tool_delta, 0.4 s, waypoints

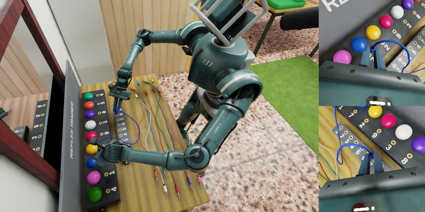R -228 804 647, -23 75 -62, -95 -3 32, 11. L -262 805 390, -53 75 39, 60 2 80, 12. Base. Camera 930, 2 76 65, 100 -2 0

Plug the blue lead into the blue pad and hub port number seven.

R493499507500508506489 L491501510501508496488 B500500500
